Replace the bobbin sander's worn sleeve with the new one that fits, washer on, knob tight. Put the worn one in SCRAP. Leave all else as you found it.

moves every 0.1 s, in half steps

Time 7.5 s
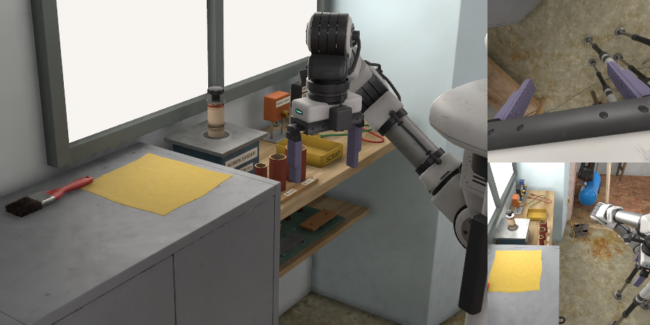C522 R535623541500600499584500554110e560609617

hold
hold
R500502500e499496504
Re498492506
Re496488509
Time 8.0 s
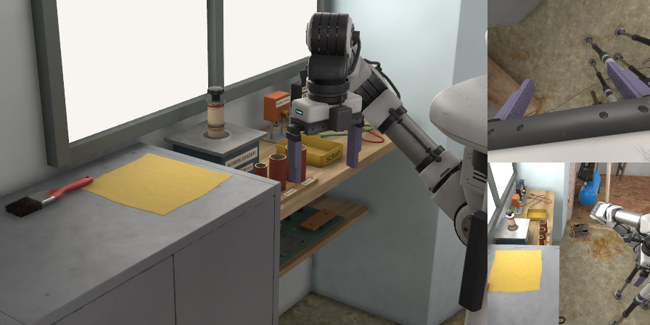C522 R535624541500600499584500554110e560608618

Re496484511
Re497480514
Re497478514
Re495478513
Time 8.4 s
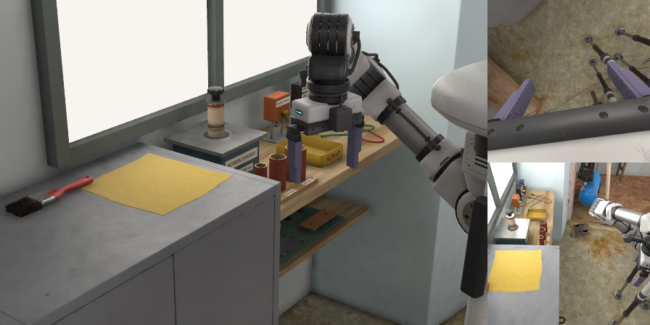C522 R535624542500600499584500554110e559604620

Re495476513
Re495476513
Re495476513
Re495476513
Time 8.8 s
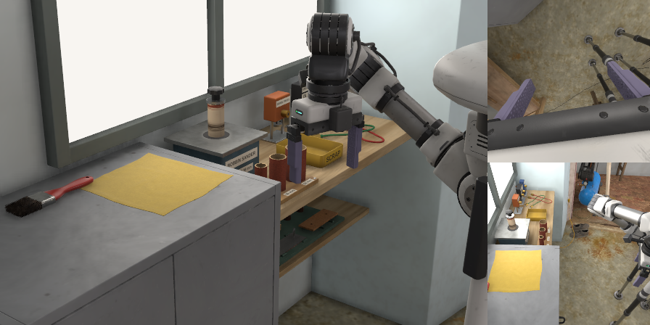C522 R535624541500600499584500554110e558599623

R500500500e496478511
Re497482507
Re498486506
R500498500
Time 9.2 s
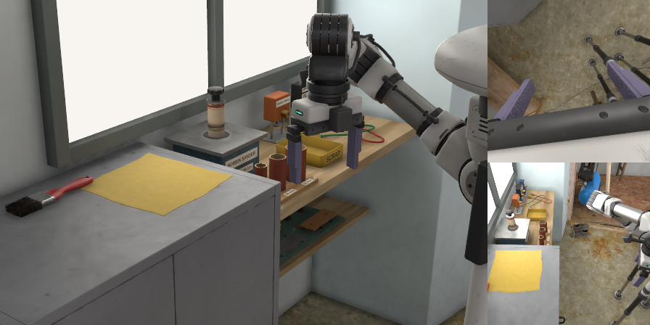C522 R535624541500600499584500554110e558595624

Re499492502
hold
hold
hold
hold
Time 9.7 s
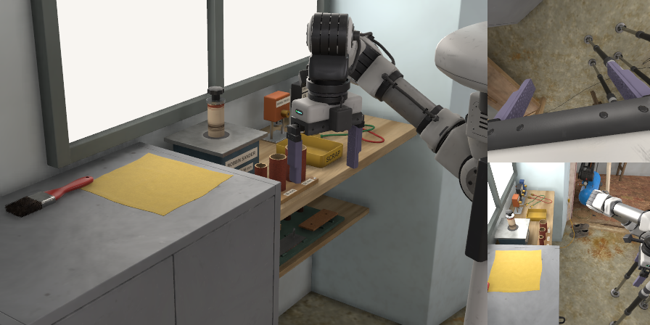C522 R535624542500600499584500554110e557595625

hold
B505501500
B516503500
B530506500
B543509500
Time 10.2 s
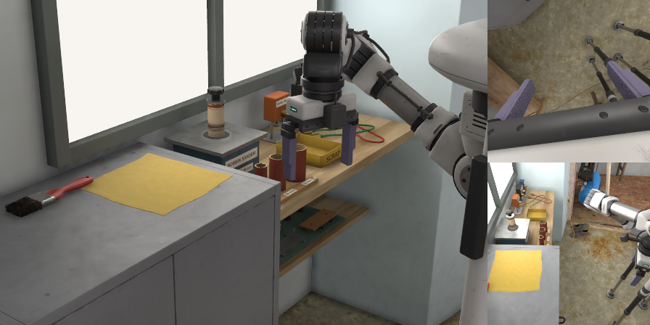C522 R532623545500600499584500554110e554594629

B553512500
B561513500
B565514499
B567514499
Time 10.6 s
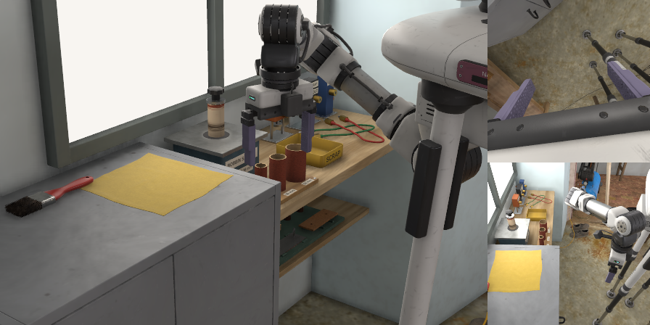C522 R515623563500600499584500554110e537594646

B564513500
B559512500
B550511500
B539509500
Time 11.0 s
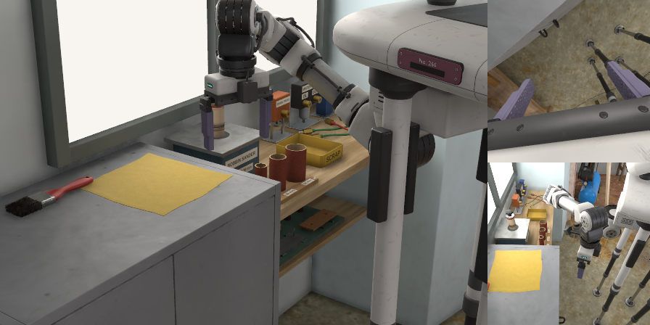C522 R497624581500600499584500554110e520595664

B526506500
B513502500
hold
hold
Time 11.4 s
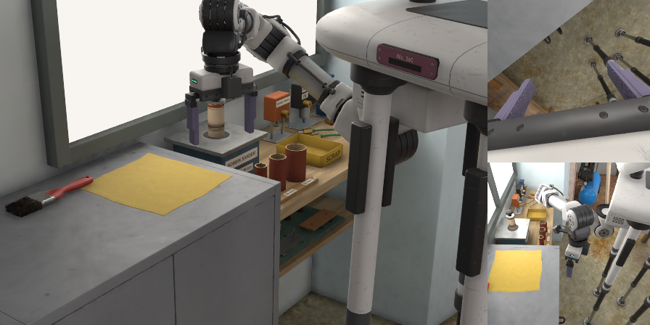C522 R492624586500600499584500554110e515595669

hold
hold
hold
hold
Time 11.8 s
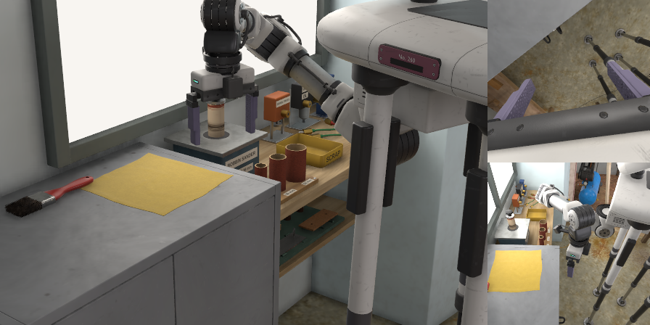C522 R493624586500600499584500554110e515595669

R499500536500514500500
R497502572500530500500
R496502597500538500500
R496502597500540500500
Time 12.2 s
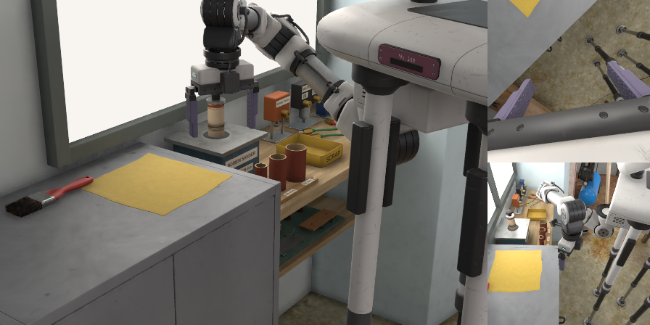C522 R492624597500600499592500539110e522596678

R496502597500540500500
R496502597500540500500
R495502599500540500500
R495500599501540498500
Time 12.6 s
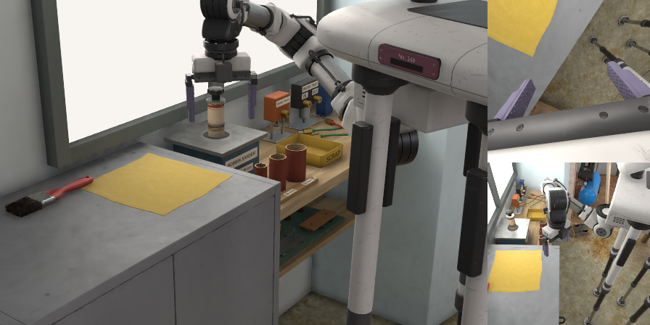C522 R491624617500600499599500512110e535599689

R495500599503540499500
R496502597502540501500
R496502597502540501500
R496502597500540500500e571496522
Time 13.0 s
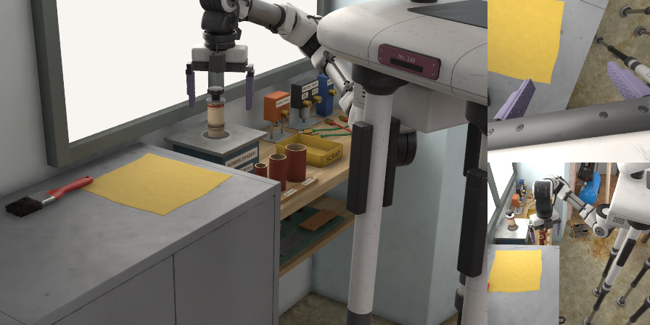C522 R490624637500600499599500484110e548602697

R496502597500540500500e577482513
R495502599500540500500e567486510
R495502599503540499500e553496508
R495502599503540499500
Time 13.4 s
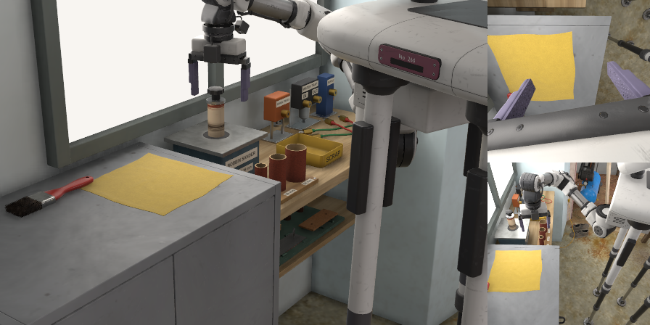C522 R488625657500600499590500457110e562600699

R496502597502540501500
R496500597500540500500
R496502597500540500500
R496502597502540501500
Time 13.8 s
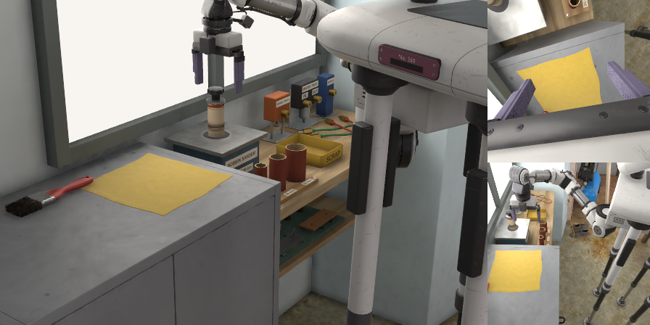C522 R487625677500600499575499433110e568601700

R496502597502538501500
R496502597502538501500
R495502599500540500500
R496502597500540500500
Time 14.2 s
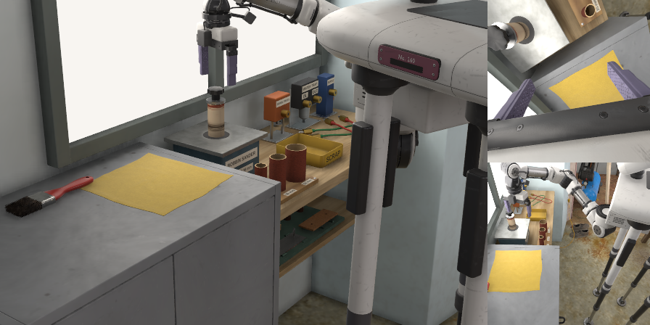C522 R486626697500600499553499415110e570601700

R496502597503540499500
R494502597503540499500
R494502597502540501500
R494502595502538501500
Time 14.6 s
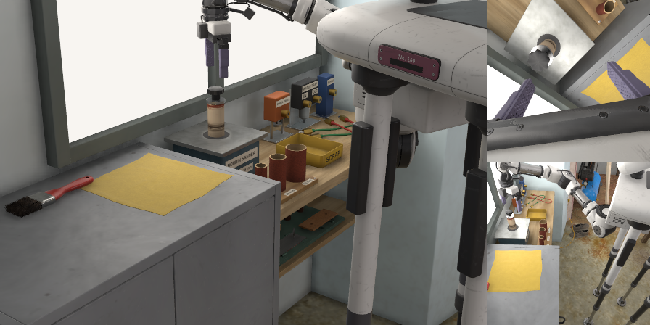C522 R485626717500600499528499404110e568601700

R495502588502536501500
R494502573502530501500
R497502544502518501500
hold
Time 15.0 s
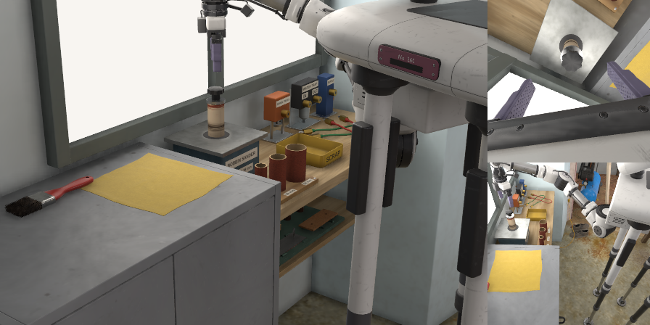C522 R484626731500600500507500400110e563601700

hold
hold
hold
R497520497500514500460
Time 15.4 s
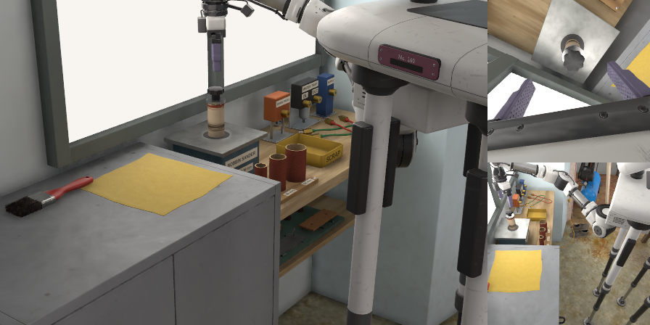C522 R484626732500600500507500400110e563601700

R498540495500526500460
R498552495500534500460
R498550495500536500500
R499550493500536500460
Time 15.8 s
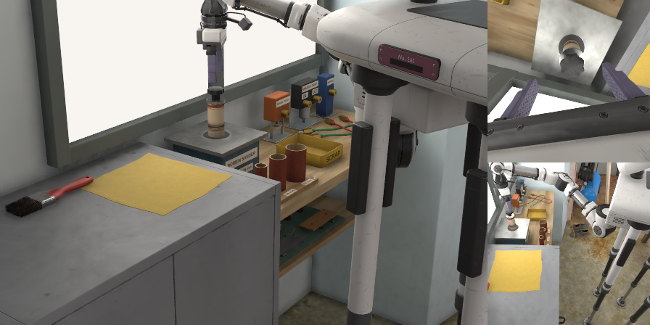C522 R484635731500600500486500401089e565604701

R497550492500534500469
R498546495500530500500
R500540496500526500500
R499524497500516500500
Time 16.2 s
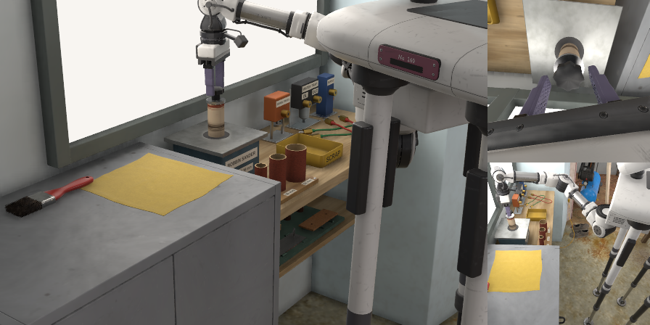C522 R484644729500600500464500407058e567607703

hold
hold
hold
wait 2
R502500501
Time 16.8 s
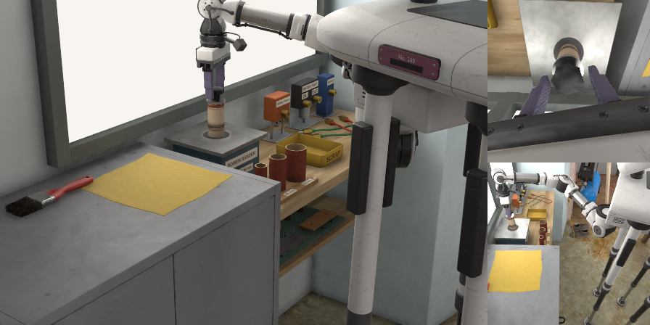C522 R483645729500600500462500408058e567608703

R504500501500500500460
R504500501500500500460
R502500501500500500460
hold
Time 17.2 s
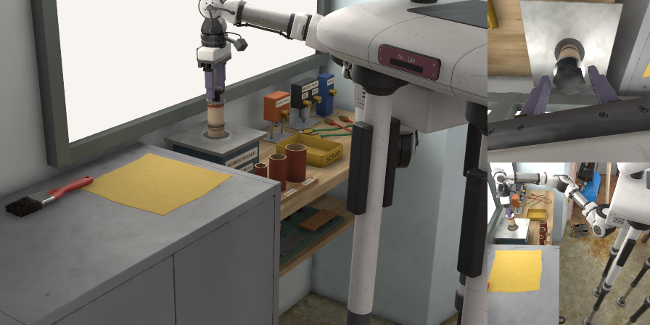C522 R484645729500600500462500408050e568608703

hold
R500500500500500500460
R500500500500500500490
R500500500500500500490
R500500500500494500490
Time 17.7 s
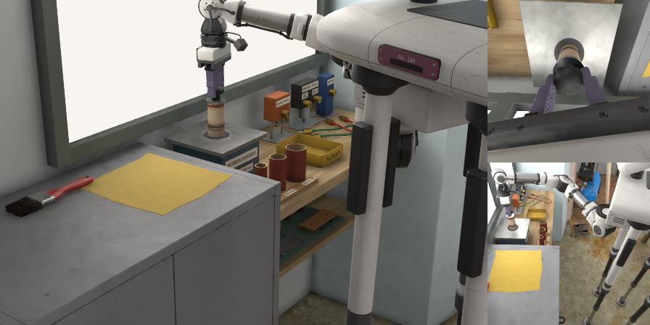C522 R484645729500600500462500407038e568608703

R500500500500458500500
R500500500500418500500
R500500500498394499500
R500500500498390499500
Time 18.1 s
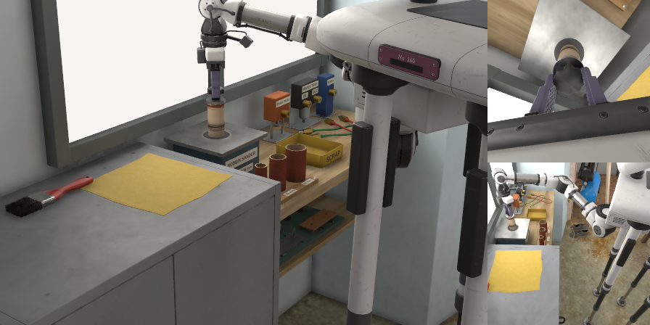C522 R484645729500600500507500400038e568609704

R500500500498390499500
R500500500498390499500
R500500500498388499500e497502501
R500500500496388499500e499492497
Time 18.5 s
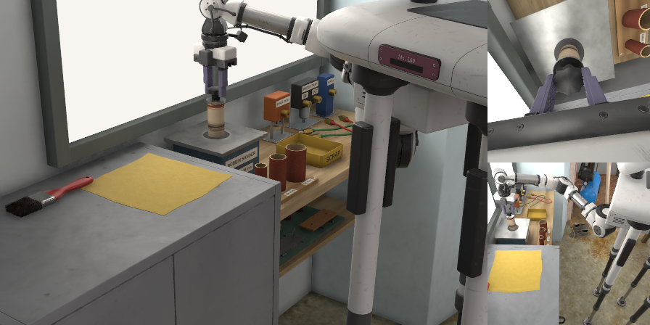C522 R484645729499600501581501441038e568611704

R500500500497390497500
R500500500497390497500
R500500500497390497500
R500500500499388497500e494492498
